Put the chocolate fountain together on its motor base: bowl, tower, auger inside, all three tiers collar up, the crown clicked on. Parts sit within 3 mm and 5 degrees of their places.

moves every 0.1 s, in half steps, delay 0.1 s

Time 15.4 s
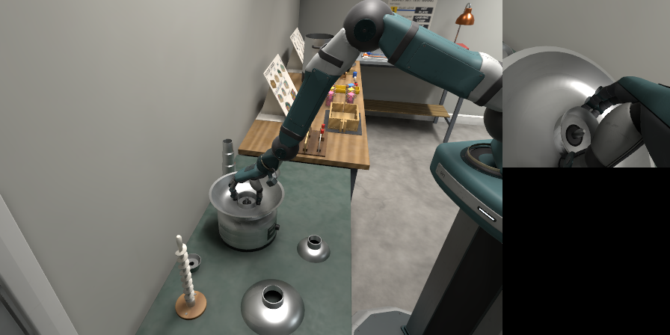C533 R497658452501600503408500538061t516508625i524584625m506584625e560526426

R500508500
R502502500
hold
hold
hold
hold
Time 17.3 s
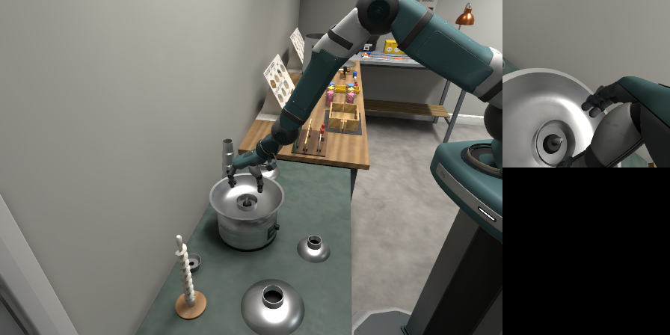C533 R496644454501600502408500540072t515503625i524589625m507590626e565517425

R480446572487530507500t500502500i500497500m500497500
R478450574487532509500i500498499
R480456574487532509500i500498500
R482462574487534511500t500507500i500496500m500495499
R482464574487534513500t501524497i499487499m500488497
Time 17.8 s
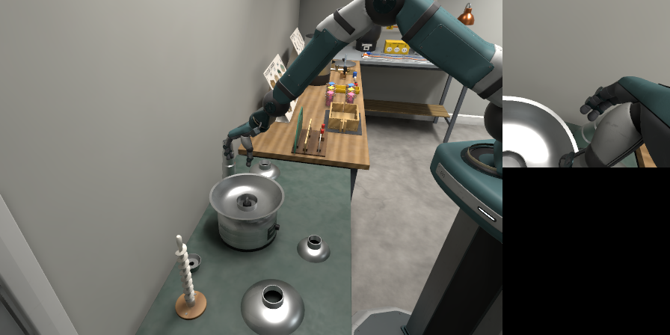C533 R489629474493599490424501565060t515509625i523584625m506584626e570515432

R482466576489532515500t500505500i500497500m500497499
R481468580489532515500t500494500i501504500m500504501
R479476582489530515500m500508501
R479484584491526513500t500492500
R482500572495520510500i500501500
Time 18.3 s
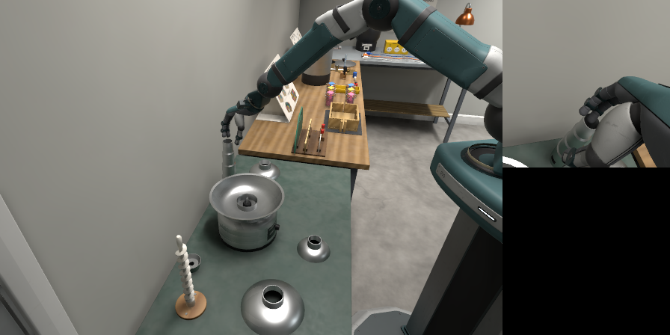C533 R484622492477596484444500583054t515513625i524582625m507582625e571519437

R487516557497514508500
R491526535499508506500
R495528516
R501518506
hold
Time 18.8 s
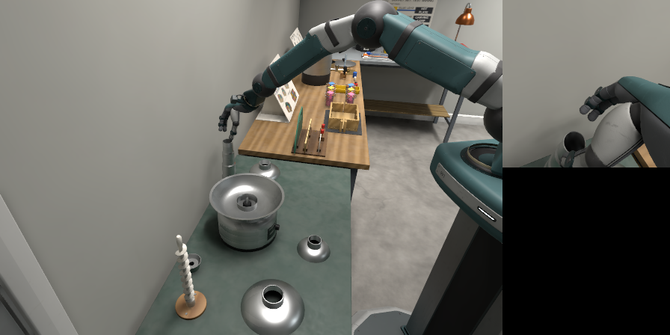C533 R479626505470594484454501589058t515511625i524583625m507584625e569529443

R502500500500500500500
hold
R500502500t500505500i500495500m500495500
R500514500
R500528500
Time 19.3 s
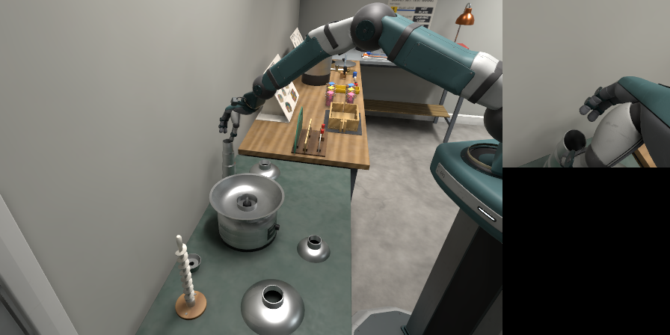C533 R480627505470594484455500589054t515512625i524581625m506582625e569529443

R500542500t500507500i500497500m500497500
R500546500t499500500i500499500m500500501
R500540500t500499500m500499500
R500526500i500501500
R502512500t500499500
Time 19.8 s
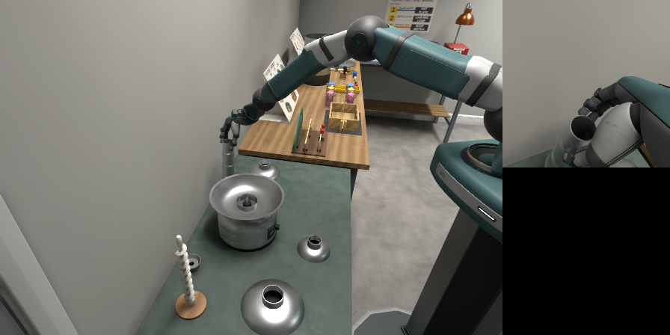C533 R480637505470594484454501589048t515516625i524578625m506578625e567536445

hold
R500500500
Rt500506500i500494500m500494500
Rt500512500i500488500m500488500
Rt500512500i500488500m500488500
Rt500505500i500495500m500496500
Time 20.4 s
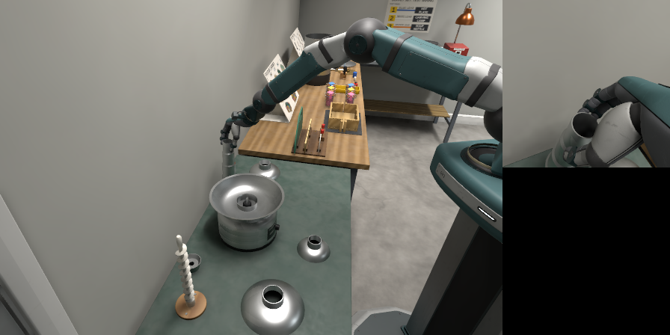C533 R480638505470594484455500589034t515522625i524571626m506571625e567537445

Rt501507498i499498499m500498499
Rt502518495i498494498m499494497
Rt503528490i498488496m499488495
Rt502526491
Rt502527491i499485496m500485495
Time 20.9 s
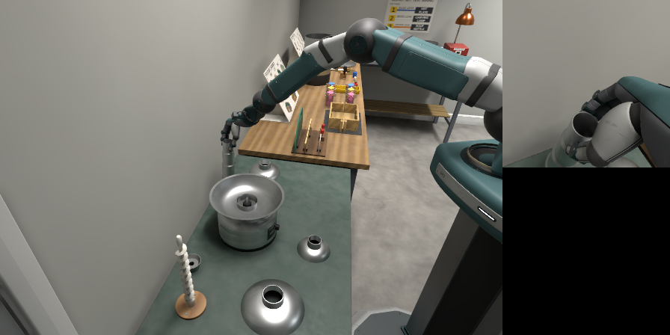C533 R480638505470594484454500589030t516525624i523569625m506570625e567537445

hold
Ri498485496
hold
hold
R500482500
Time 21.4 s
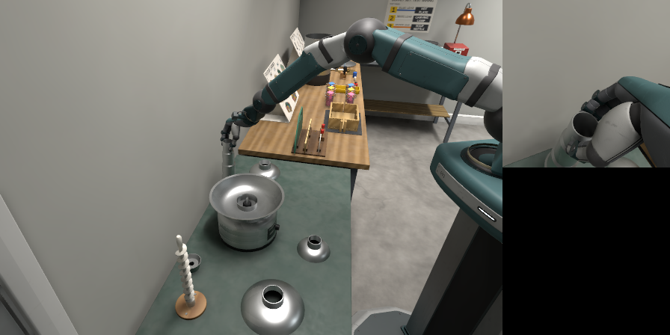C533 R480638505470594484454500589029t516525624i524569625m506569625e567537445

R500462500
R500434498
R504414496
R503396492
R505390486
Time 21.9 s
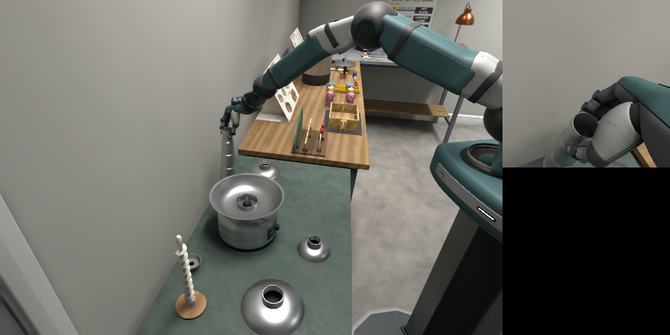C533 R480621504470594484454500589029t515525624i524569625m506569625e571525442

R506388477500498500500
R509392467500496500500
R514400453500496500500
R519410438500494500500
R523430420500492500500
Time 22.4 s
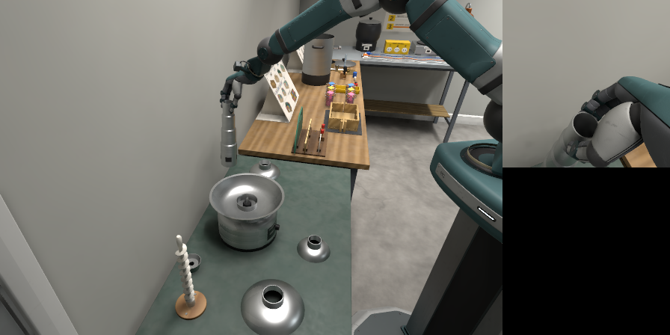C533 R483596496470594484452500588029t515525624i524569625m506569625e577509435

R528452405500490500500
R532478397500488500500
R531500395500488498500
R529518395498488498500
R528528399498488498500
